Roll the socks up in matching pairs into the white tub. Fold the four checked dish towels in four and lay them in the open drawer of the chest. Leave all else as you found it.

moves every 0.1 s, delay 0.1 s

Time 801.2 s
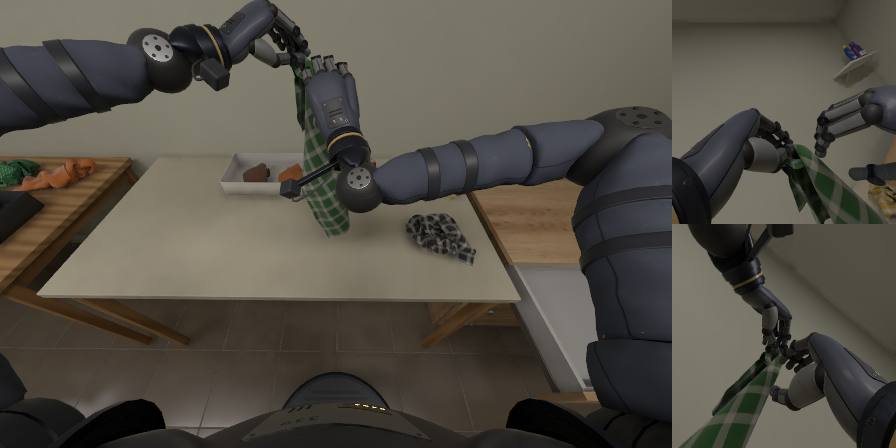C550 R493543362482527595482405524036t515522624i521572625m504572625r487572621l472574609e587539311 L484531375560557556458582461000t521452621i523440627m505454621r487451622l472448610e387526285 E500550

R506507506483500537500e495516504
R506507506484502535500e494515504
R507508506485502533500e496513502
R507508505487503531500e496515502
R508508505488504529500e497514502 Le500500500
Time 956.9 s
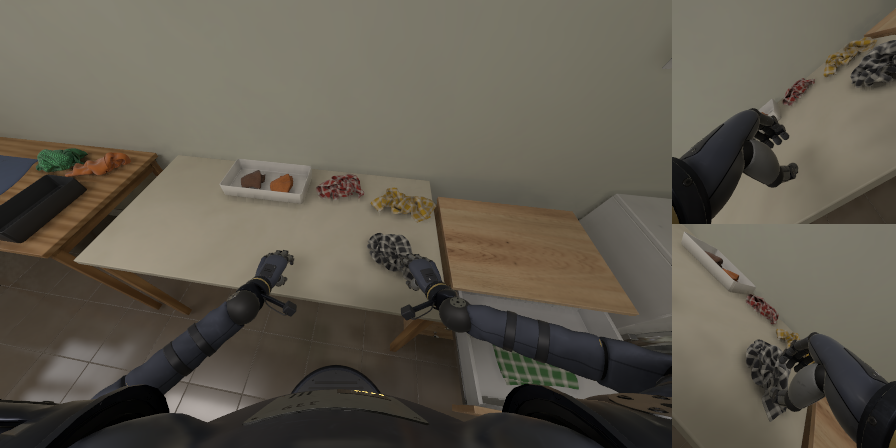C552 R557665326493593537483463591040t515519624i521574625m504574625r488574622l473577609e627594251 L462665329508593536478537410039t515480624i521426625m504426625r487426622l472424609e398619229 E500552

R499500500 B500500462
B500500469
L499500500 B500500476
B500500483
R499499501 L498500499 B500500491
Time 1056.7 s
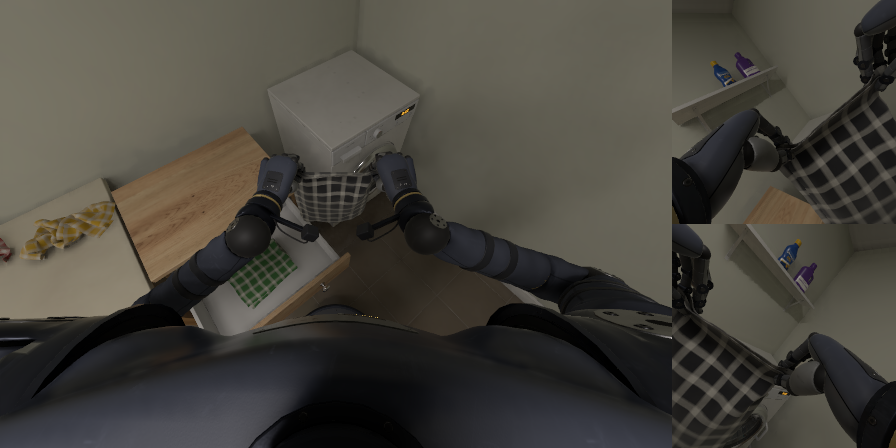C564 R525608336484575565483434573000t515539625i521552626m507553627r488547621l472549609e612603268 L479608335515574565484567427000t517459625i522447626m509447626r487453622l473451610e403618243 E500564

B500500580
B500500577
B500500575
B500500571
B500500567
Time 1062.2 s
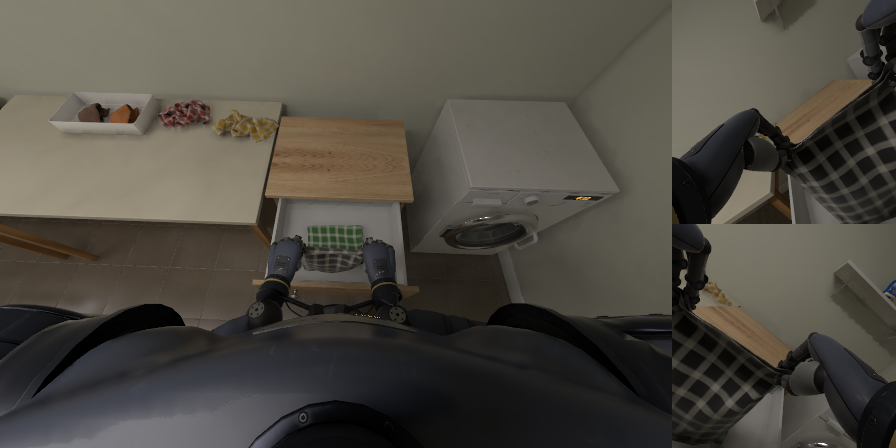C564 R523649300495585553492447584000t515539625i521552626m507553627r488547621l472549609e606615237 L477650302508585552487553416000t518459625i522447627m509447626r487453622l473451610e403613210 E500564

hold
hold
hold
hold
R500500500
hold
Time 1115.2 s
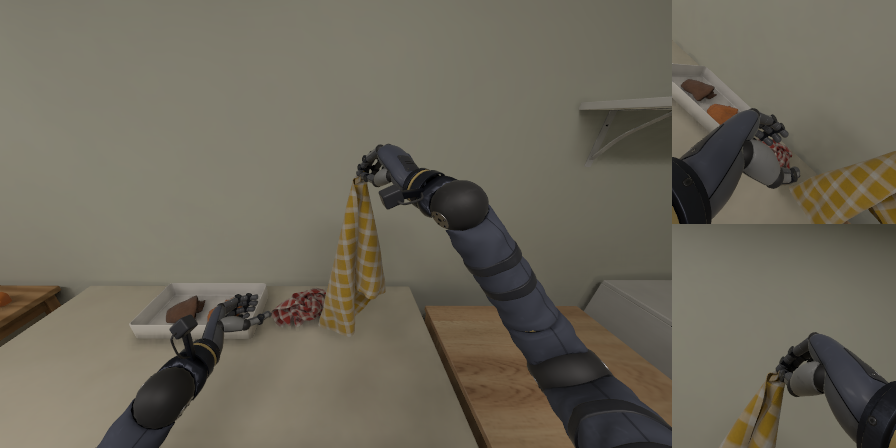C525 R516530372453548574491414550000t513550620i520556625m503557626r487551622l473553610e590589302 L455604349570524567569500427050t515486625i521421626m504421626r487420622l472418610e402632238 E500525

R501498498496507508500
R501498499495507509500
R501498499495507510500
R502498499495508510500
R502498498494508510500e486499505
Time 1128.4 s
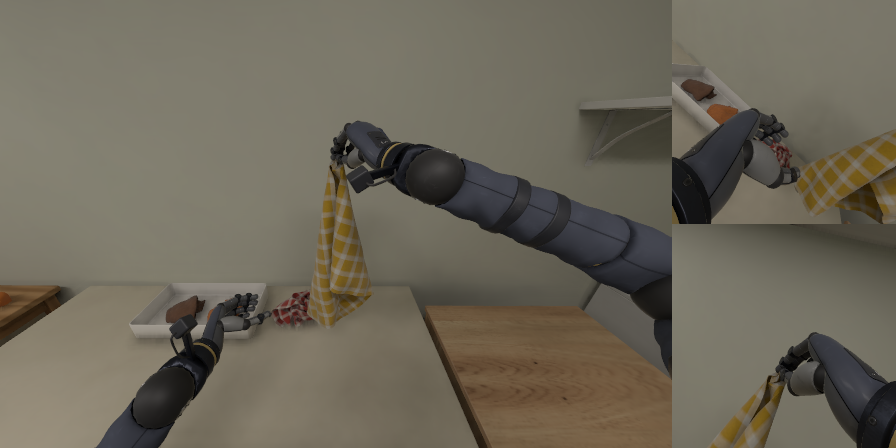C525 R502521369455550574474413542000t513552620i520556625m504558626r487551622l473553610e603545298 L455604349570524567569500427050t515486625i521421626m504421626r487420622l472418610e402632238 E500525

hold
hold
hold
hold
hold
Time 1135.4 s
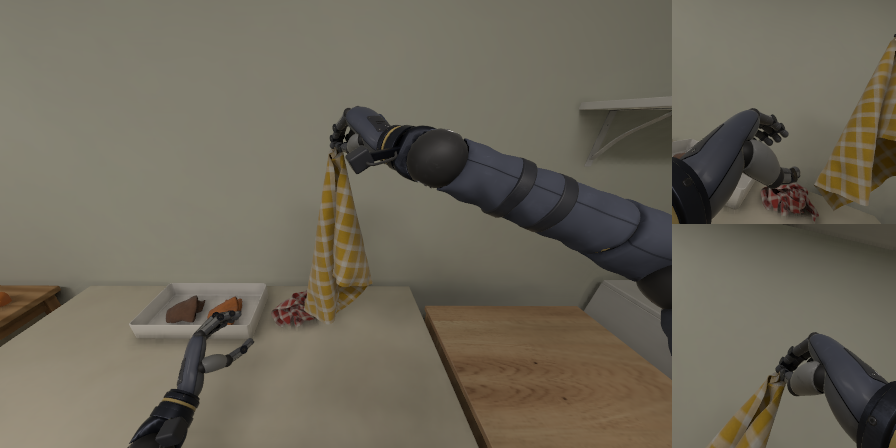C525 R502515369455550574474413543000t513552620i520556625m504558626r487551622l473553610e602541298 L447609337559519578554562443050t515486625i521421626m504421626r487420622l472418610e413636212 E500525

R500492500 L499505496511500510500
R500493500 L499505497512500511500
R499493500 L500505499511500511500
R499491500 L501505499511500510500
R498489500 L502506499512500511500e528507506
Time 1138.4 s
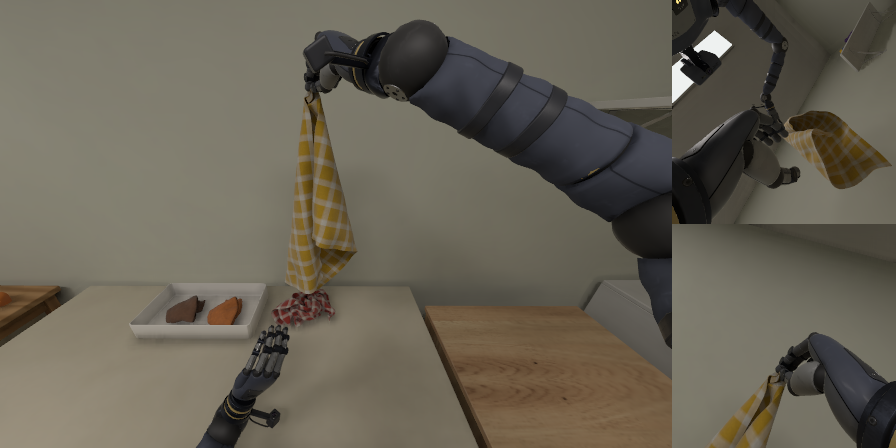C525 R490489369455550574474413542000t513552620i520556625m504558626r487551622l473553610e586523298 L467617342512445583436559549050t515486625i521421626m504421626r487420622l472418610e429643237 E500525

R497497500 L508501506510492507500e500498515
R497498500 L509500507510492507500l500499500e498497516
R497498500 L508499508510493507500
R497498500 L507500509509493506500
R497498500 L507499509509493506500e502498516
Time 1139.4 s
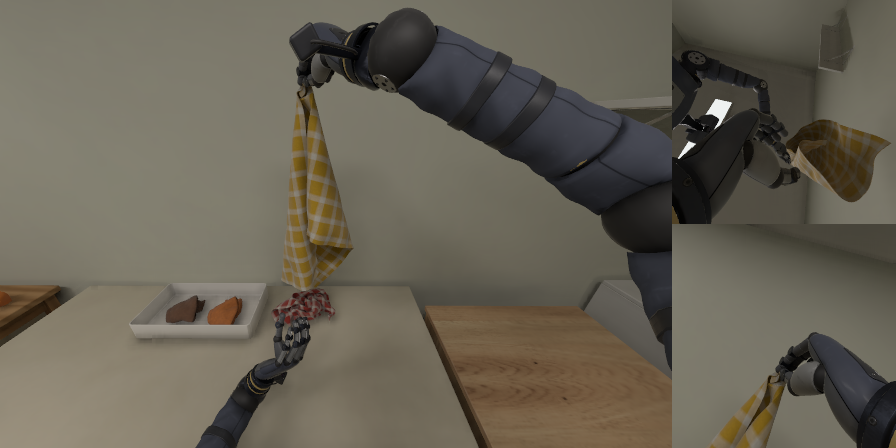C525 R487487369455550574474413542000t513552620i520556625m504558626r487551622l473553610e583522298 L474615350508423563414526543053t515487625i521419626m504419626r487419622l472417610e430640253 E500525

R498499500 L506498510507494505500
R498499500 L506498510507495505500
R498499500 L506498510507495505500
R498499500 L506498510506495505500t500501500i500499500m500499500r501499500l501499500
R498499499 L506498510506495505500
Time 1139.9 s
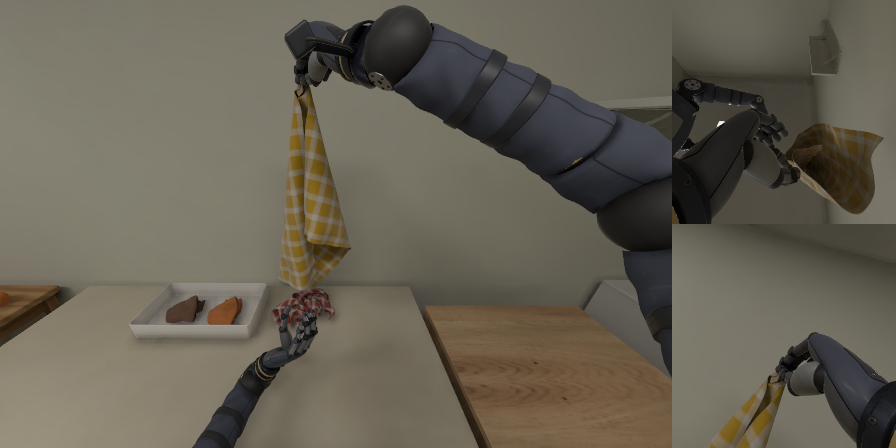C525 R486486370455550574474413542000t513552620i520556625m504558626r487551622l473553610e582521298 L478614355510416553408512537053t515487625i521419626m504419626r487419622l472416610e433638261 E500525

R498499499 L506497510507495504500
R498499500 L506498509507495504500
R498500500 L505498509506495504500
L503498506503497503500
hold
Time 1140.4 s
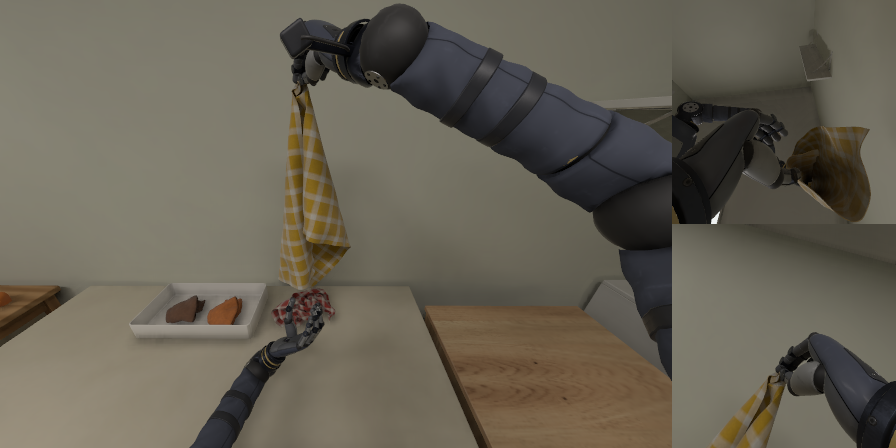C525 R485486369455550574474413542000t513552620i520556625m504558626r487551622l473553610e581521299 L480613360512411543404501529054t515488625i521419625m504419626r488418622l473415610e436635268 E500525

hold
hold
hold
hold
hold
hold
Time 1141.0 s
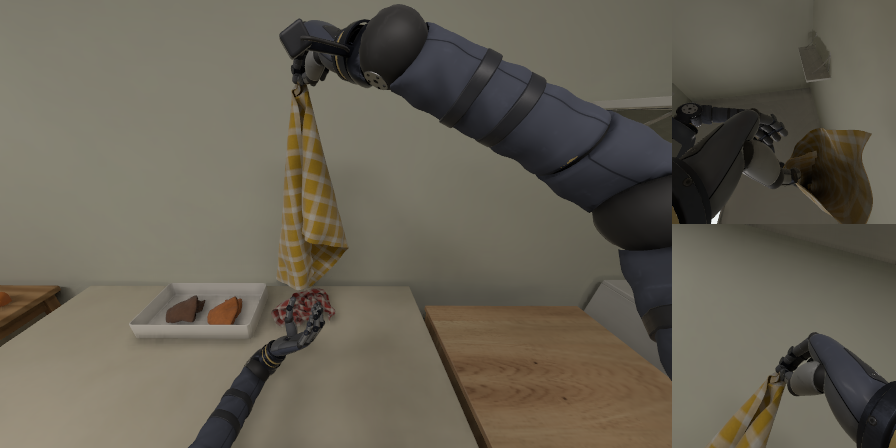C525 R485486369455550574474413542000t513552620i520556625m504558626r487551622l473553610e581521299 L481613360513411544404500529054t515488625i521419625m504419626r488418622l473415610e436635269 E500525

hold
hold
hold
L501496501l500501500
L501492503i500501500m500501500
L502489505
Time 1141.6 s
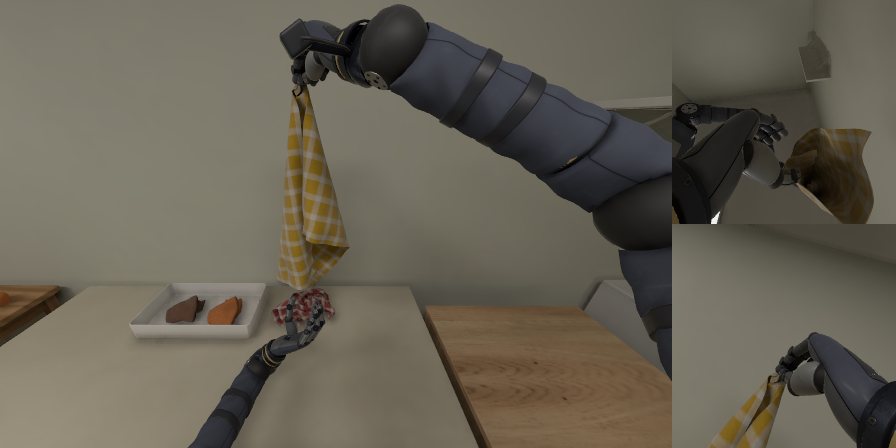C525 R485486369455550574474413542000t513552620i520556625m504558626r487551622l473553610e581521299 L481611360513411544404500529054t515488625i521419625m504419626r488418622l473416610e436635269 E500525

L502487506t500499500r500501500l500501500
L503485506500499500500t500495499i500503500m500502499
L503484507t500500499i499500500m500501500r500502500l500502500
L504483507t500495500i500503500m500502500
L504482508t500500501i500501500m501500500r500502500
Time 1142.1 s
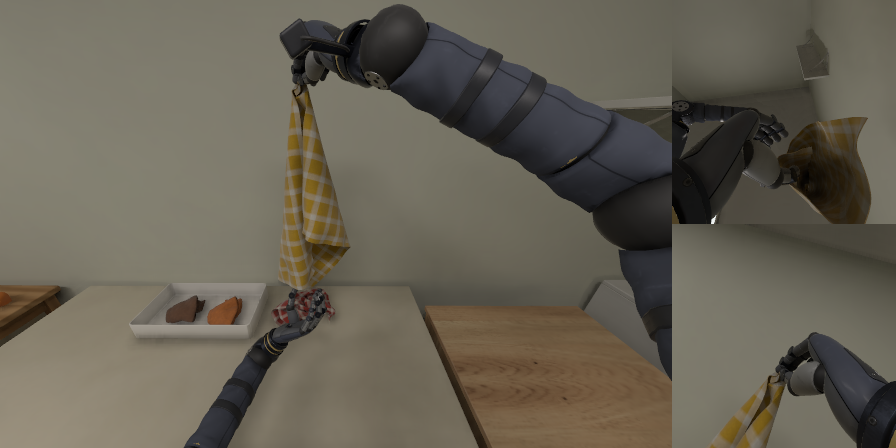C525 R485486369455550574474413542000t513552620i520556625m504558626r487551622l473553610e581521299 L482604364512411544404500528050t515485624i521421626m504420625r488420622l473418610e436634271 E500525

L504482507t500499500m500501500
L503483507t500499500i500501500m500501500l500501500
L503485506500499500500t500500499
L502487506t500499500r500501500
L502489505t500501500m500501500
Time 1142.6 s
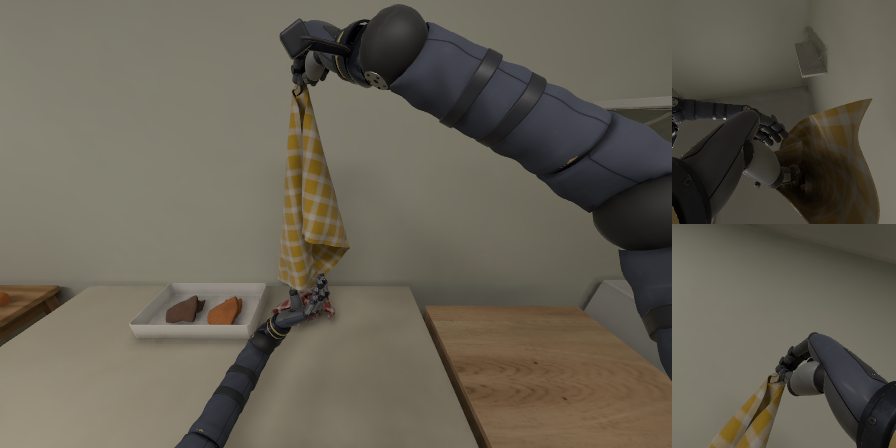C525 R485486369455550574474413542000t513552620i520556625m504558626r487551622l473553610e581521299 L484595368512411544404500527047t515484624i521422626m504422625r488421622l473420610e437632274 E500525

L502490504t499500500
L501494502t500501500
Lt499500500
L500500500t501500500
Lt500499500
Lt500496500i500503500m500503500r499504500l500502500
Lt500491499i500505499m500503499l500504500
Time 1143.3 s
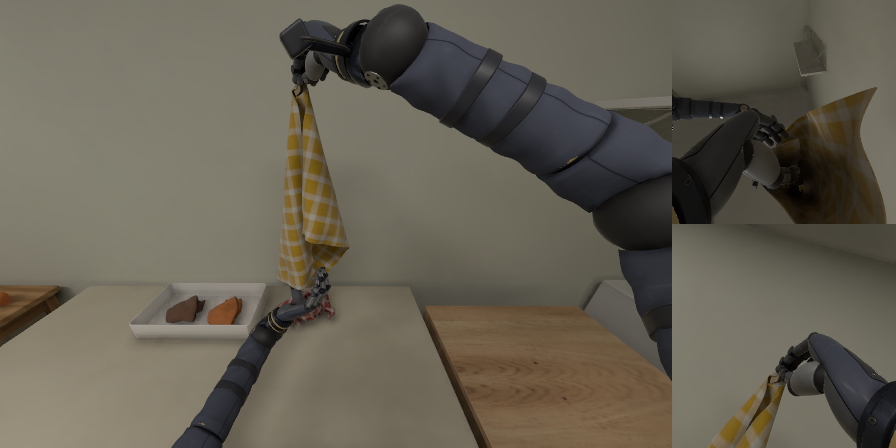C525 R485486369455550574474413542000t513552620i520556625m504558626r487551622l473553610e581521299 L484592369512411544404500527046t515484624i521423626m504423625r488422622l473420610e437631276 E500525

Lt500497500i500503500m500503500r500503500l500501500
Lt501491498i500505499m500503499l500502500
Lt500499500i500503500m500503500r500503500l500502500
Lt500498500i500502500m500501500l500505499
Lt501490498i500506499m500503499r500503500
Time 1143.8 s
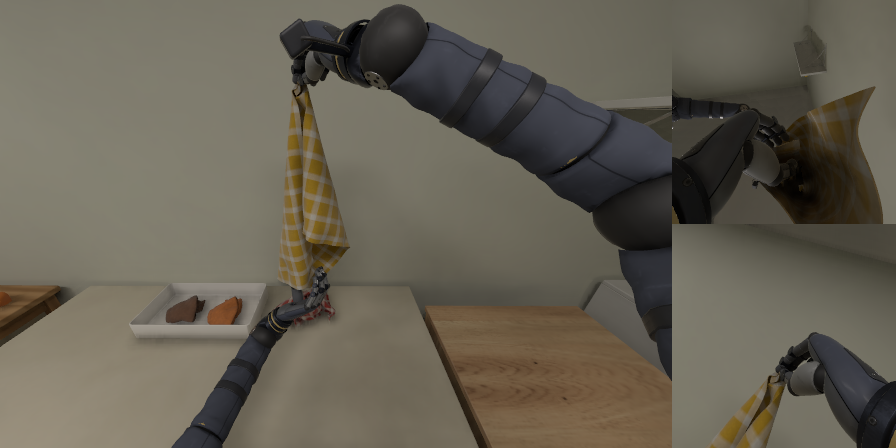C525 R485486369455550574474413542000t513552620i520556625m504558626r487551622l473553610e581521299 L484592369512411544404500527032t515475623i521429625m504428625r487427622l473424610e437631276 E500525

Lt500499500i500501500m500500501l500502500
Lt500491498i500505499m500503499r500504500l500503500
Lt499506502i500498501m500501501
Lt500491498i500505499m500503499
Lt500505502i500500501m500502501
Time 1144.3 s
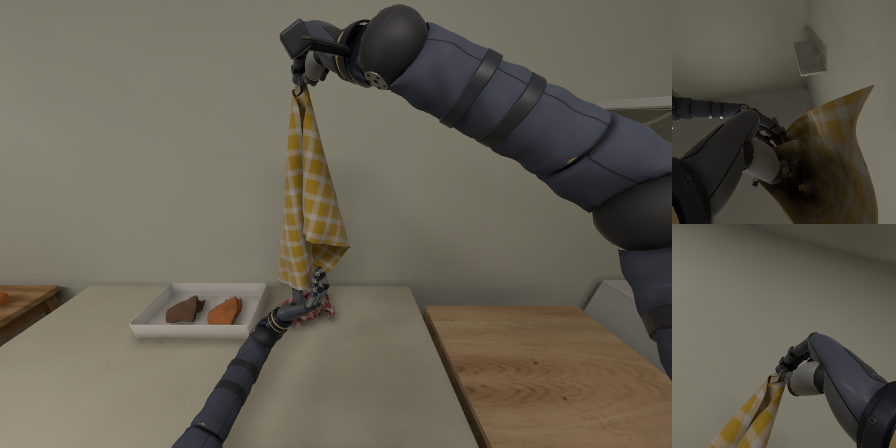C525 R485486369455550574474413542000t513552620i520556625m504558626r487551622l473553610e581521299 L484592369512411544404500527025t515471623i521432625m504430625r487432622l473429609e437631275 E500525

Lt500495499i500502500m500501500r500503500l500504500
Lt501486496i500507498m500504499r500503500
Lt500502500i500501500m500502500
Lt501492498i500505499m500503499
Lt499510503i500498502m500501501
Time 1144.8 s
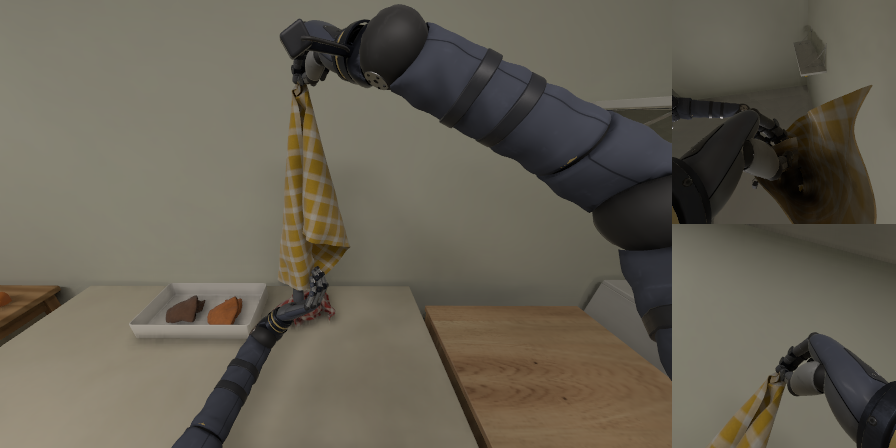C525 R485486369455550574474413542000t513552620i520556625m504558626r487551622l473553610e581521299 L484592369512411544404500527013t516464622i521437624m504434625r487435622l473433609e437631275 E500525

Lt500497500i500501500m500501500r500503500l500503500
Lt501488496i500506498m500504499r500504500l500504500
Lt500501501i500502500m500504500l500503500
Lt500495499i500504500m500502500r500504500l500503500
Lt499510503i500497502m500500501r500501500l500500501
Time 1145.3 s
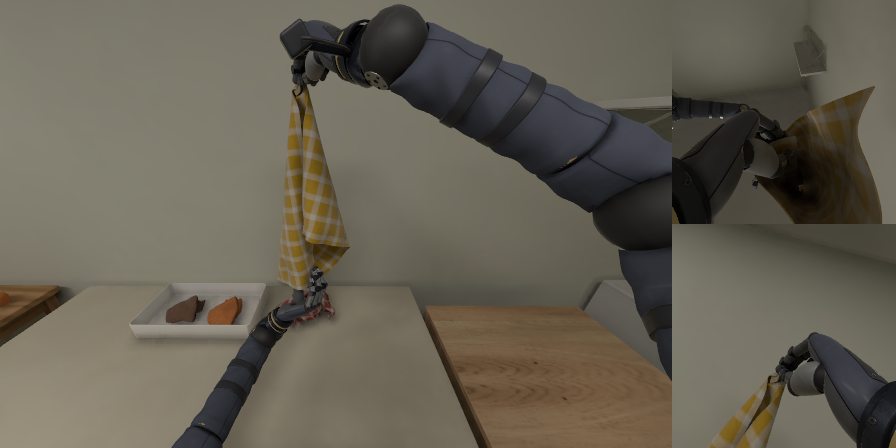C525 R485486369455550574474413542000t513552620i520556625m504558626r487551622l473553610e581521299 L484592369512411544404500527006t516460622i521441624m504438624r487439622l473437609e437631275 E500525

Lt500500501i499500500m500501500r500503500l500503500
Lt501488496i499506498m500504499r500503500l500503500
Lt500500501i500502500m500504500r500502500l500502500
Lt500499500i500501500m500501500r500502500l500502500
Lt501489496i500507498m500503499r500502500l500503500
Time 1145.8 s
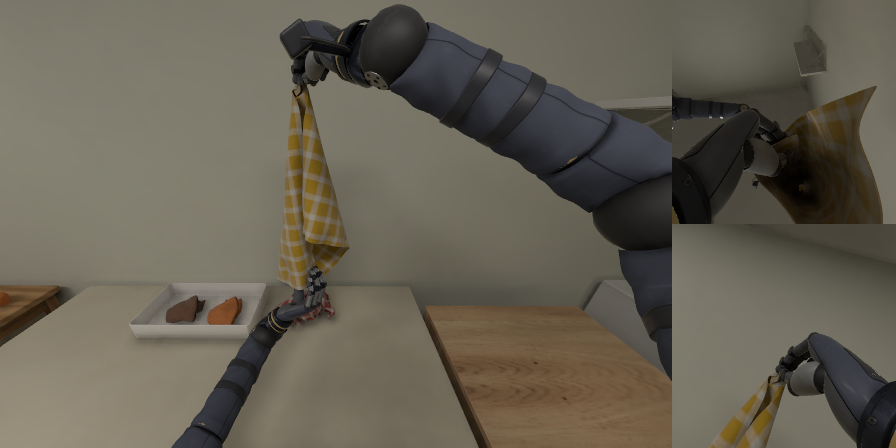C525 R485486369455550574474413542000t513552620i520556625m504558626r487551622l473553610e581521299 L484592369512411544404500527002t516459623i520443624m504441625r487442622l472440609e437631275 E500525

Lt503476489i500513495m500506497r500503500
Lt503475487i500514494m500507497
Lt504469482i499518492m501508497l500501500
Lt504470482m501508497r500501500l500501500
Lr500501500l500502500
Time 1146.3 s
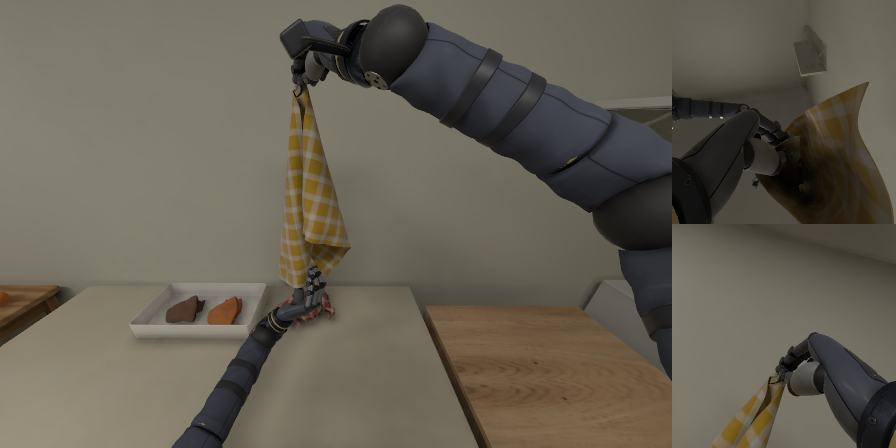C525 R485486369455550574474413542000t513552620i520556625m504558626r487551622l473553610e581521299 L484592369512411544404500527000t516455622i522444624m505443624r487445622l472443609e437631275 E500525

Lt504470482i498519491m500509496
Lr500501500
Lr500501500
Li499520491
hold
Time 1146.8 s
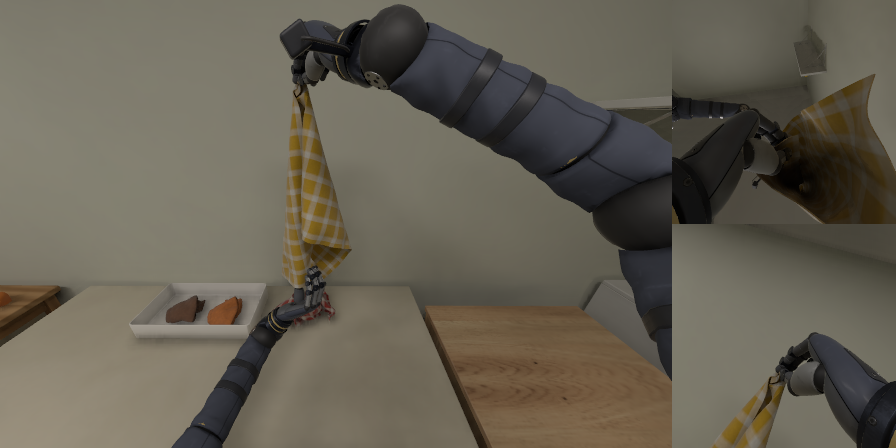C525 R485486369455550574474413542000t513552620i520556625m504558626r487551622l473553610e581521299 L484592369512411544404500527000t516455622i520443624m504443624r487447622l472445609e437631275 E500525

hold
Lt503470482l500501500
Lt503470482r500501500
hold
hold
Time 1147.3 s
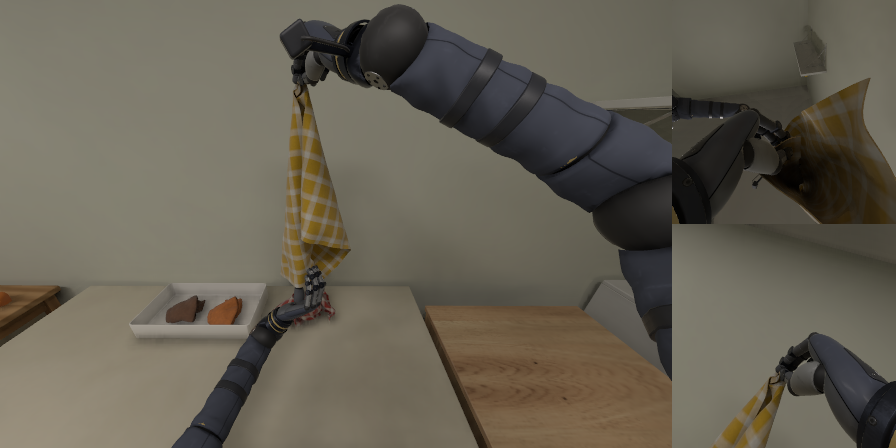C525 R485486369455550574474413542000t513552620i520556625m504558626r487551622l473553610e581521299 L484592369512411544404500527000t517455622i524444625m504443624r487447622l472446609e437631275 E500525

hold
hold
hold
B497500500
B486500500
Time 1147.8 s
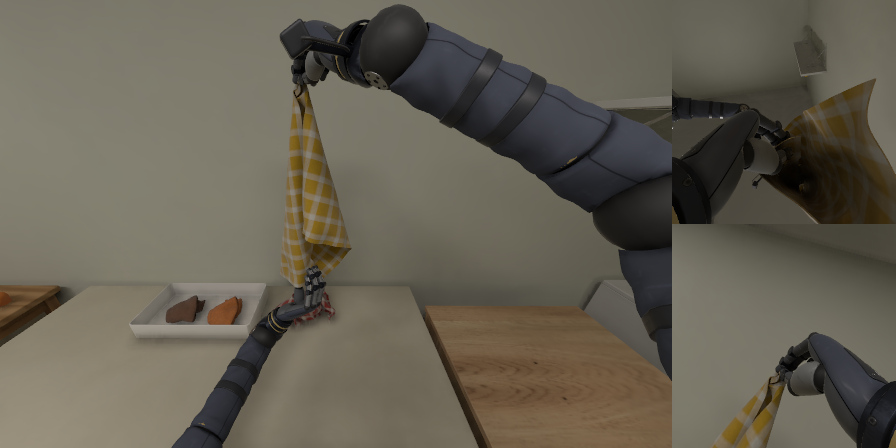C525 R485486369455550574474413543000t513552620i520556625m504558626r487551622l473553610e581521298 L484592369512411544404500527000t517455622i524444625m504443624r487448622l472446609e437631275 E500525

B471500500
B461500500
L500495491 B460500500
B468500500
R500500502 B484500500
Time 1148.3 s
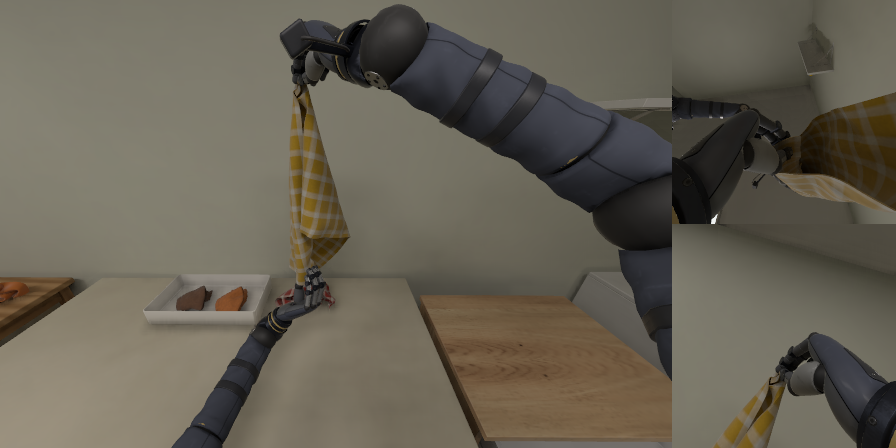C525 R485485369455549574474413542000t513552620i520556625m504558626r487551622l473553610e581521302 L484591369512411543404500527000t517455622i524444625m504443624r487448622l472446609e437631279 E500525

hold
hold
hold
hold
hold
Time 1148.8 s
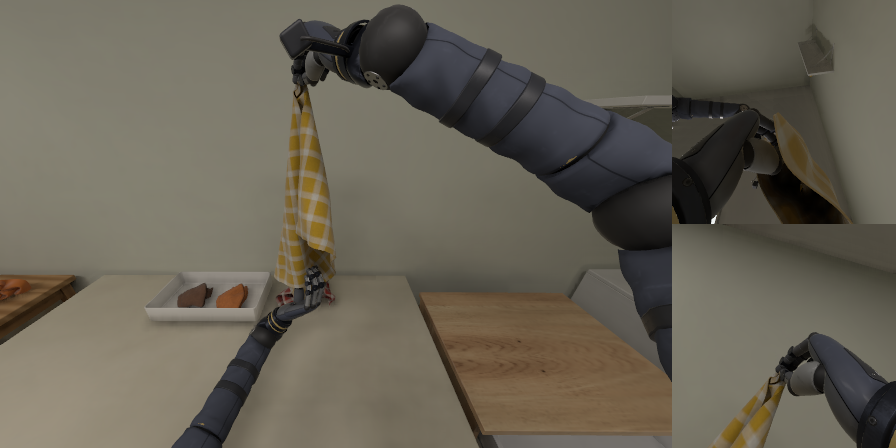C526 R485487370455550574474414543000t513552620i520556625m504558626r487551622l473553610e580521297 L484592369512411544404500527000t517455622i524444625m504443624r487448622l472446609e437631274 E500525

hold
hold
hold
hold
hold
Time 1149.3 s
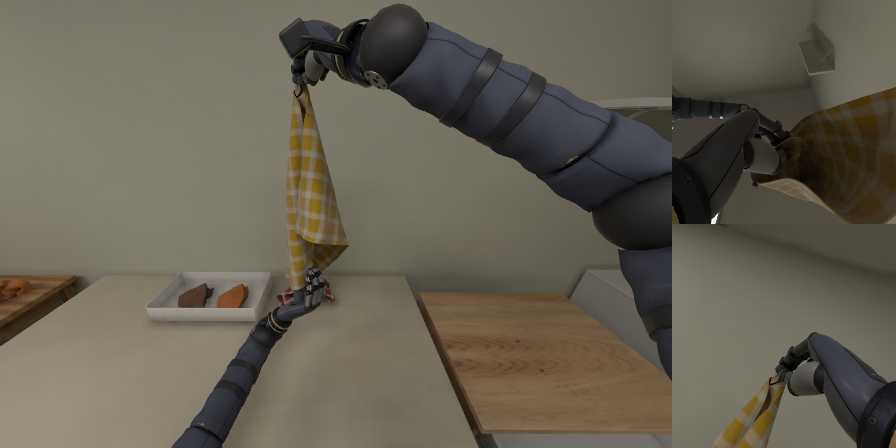C525 R485486370455550574474413543000t513552620i520556625m504558626r487551622l473553610e580521298 L484592369512411544404500527000t517455622i524444625m504443624r487448622l472446609e437631275 E500525

hold
hold
hold
hold
hold
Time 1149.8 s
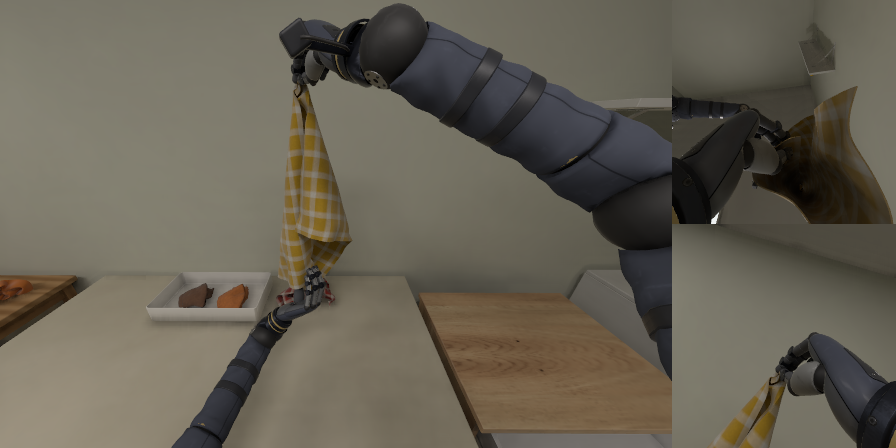C525 R485486369455550574474413543000t513552620i520556625m504558626r487551622l473553610e580521298 L484592369512411544404500527000t517455622i524444625m504443624r487448622l472446609e437631275 E500525

hold
hold
hold
hold
hold
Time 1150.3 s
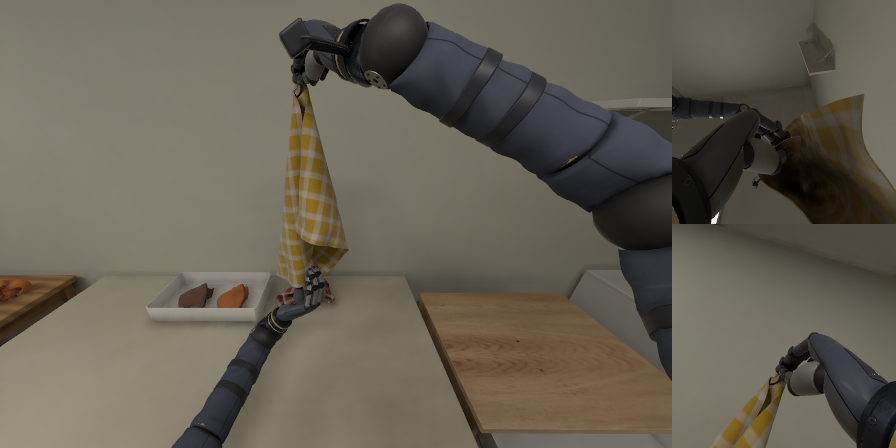C525 R485486369455550574474413542000t513552620i520556625m504558626r487551622l473553610e580521299 L484592369512411544404500527000t517455622i524444625m504443624r487448622l472446609e437631275 E500525

hold
hold
hold
hold
hold
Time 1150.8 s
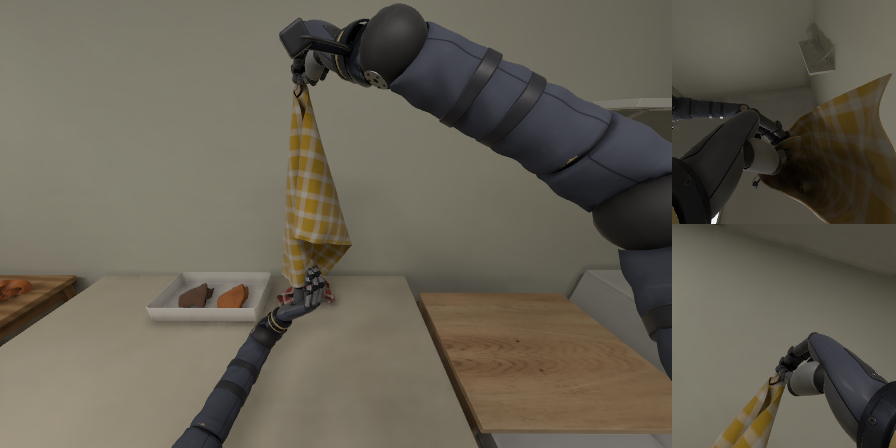C525 R485486369455550574474413542000t513552620i520556625m504558626r487551622l473553610e580521299 L484592369512411544404500527000t517455622i524444625m504443624r487448622l472446609e437631275 E500525

hold
hold
hold
hold
hold
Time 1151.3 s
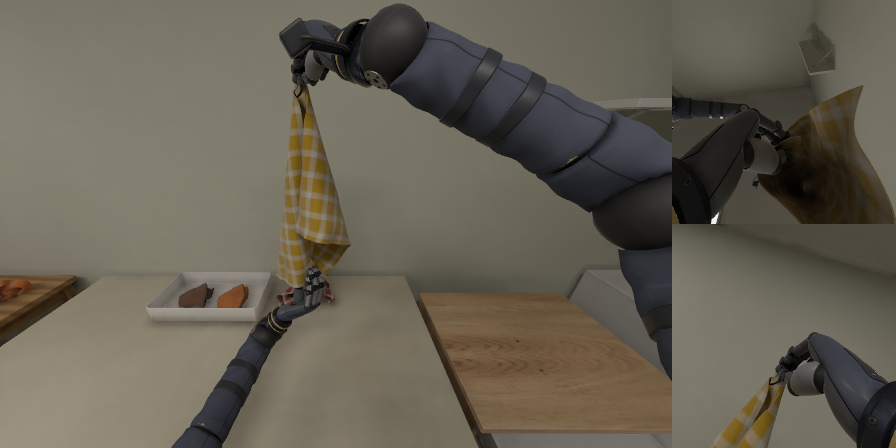C525 R485486369455550574474413542000t513552620i520556625m504558626r487551622l473553610e580521299 L484592369512411544404500527000t517455622i524444625m504443624r487448622l472446609e437631275 E500525

hold
hold
hold
hold
hold
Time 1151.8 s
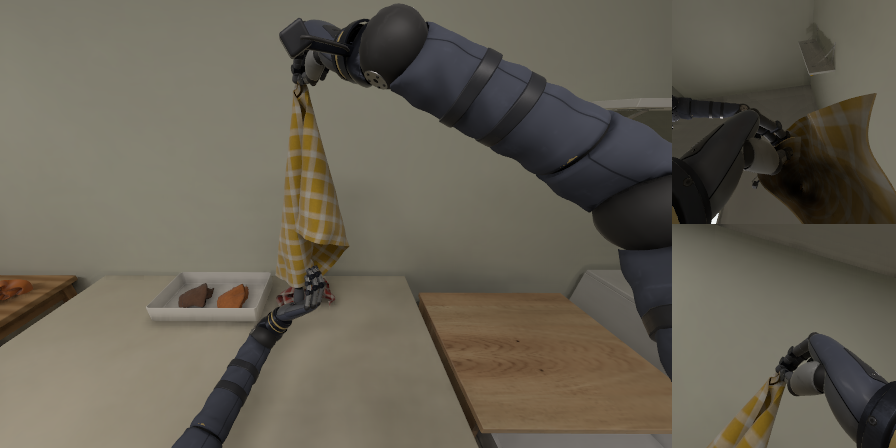C525 R485486369455550574474413542000t513552620i520556625m504558626r487551622l473553610e580521299 L484592369512411544404500527000t517455622i524444625m504443624r487448622l472446609e437631275 E500525

hold
hold
hold
hold
hold
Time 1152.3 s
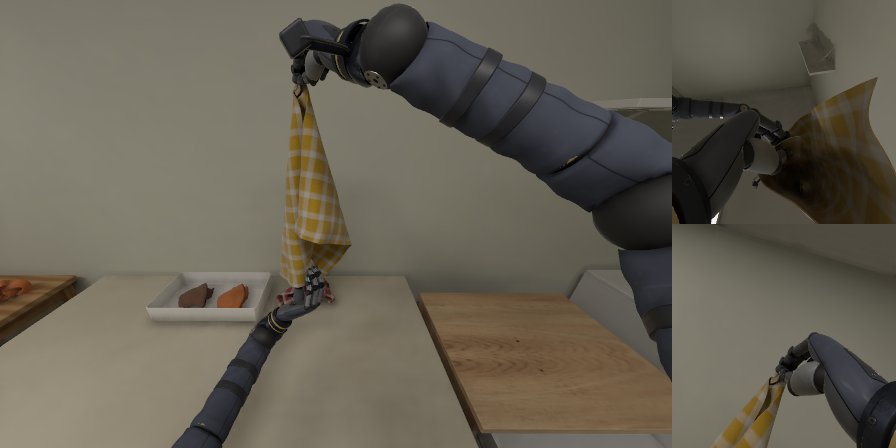C525 R485486369455550574474413542000t513552620i520556625m504558626r487551622l473553610e580521299 L484592369512411544404500527000t517455622i524444625m504443624r487448622l472446609e437631275 E500525

hold
hold
R500500500 L500499498498503498500
R500501500 L500497495495505497500
R501501500 L500497494494506496500
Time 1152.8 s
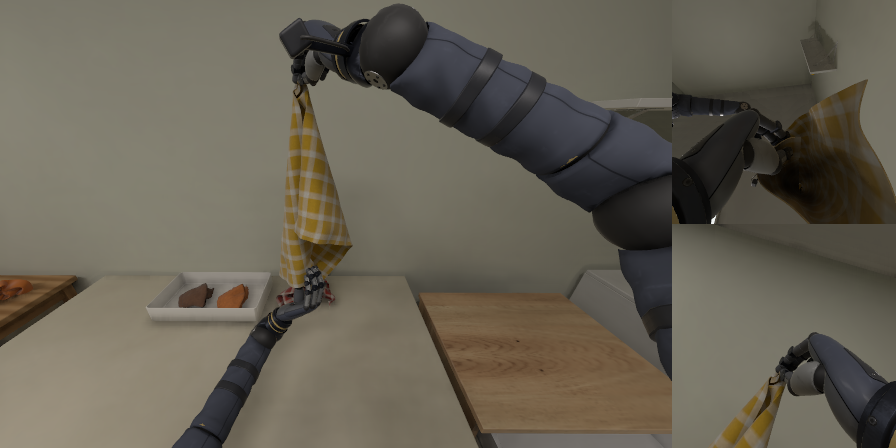C525 R485486370455550574474413542000t513552620i520556625m504558626r487551622l473553610e580521299 L484592369512412546405503530000t517455622i524444625m504443624r487448622l472446609e437631275 E500525

R501501500 L500496494495506496500
R501501501 L500497494495507496500
R501502501 L500497495494507496500
L499497495493507495500
R501501500 L499496494494507495500
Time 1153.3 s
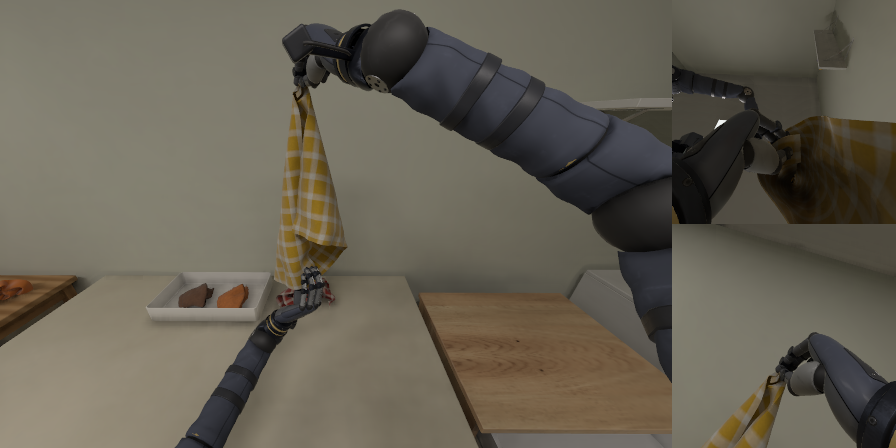C525 R485487370455550574474413543000t513552620i520556625m504558626r487551622l473553610e581522299 L484590366511417555410515541000t517454622i524444625m504443624r487448622l472446609e435633272 E500525

R501501500 L500496494494507495500
R501502501 L500496494493507495500
R501502501 L500496494493508495500
R502502501 L499497494493508495500m501510495
R502502500 L499496494493508494500
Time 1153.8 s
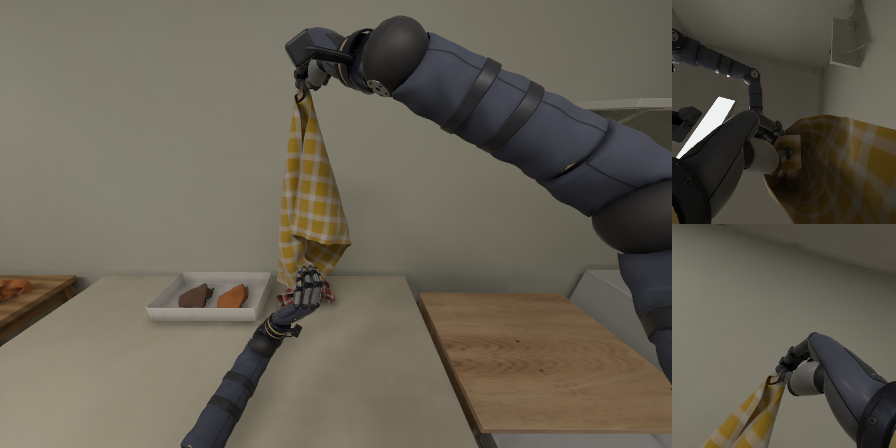C525 R486488371455550574474413542000t513552620i520556625m504558626r487551622l473553610e581522299 L484588363512423562418528549000t517454622i524444625m504443625r487448622l472446609e434634269 E500525

R502502500 L499496494492509494500
R502502501 L499496494492509494500
R503503501 L499496494492509494500i495520491
R503504501 L499496495491510493500
R503503501 L499496495491510493500
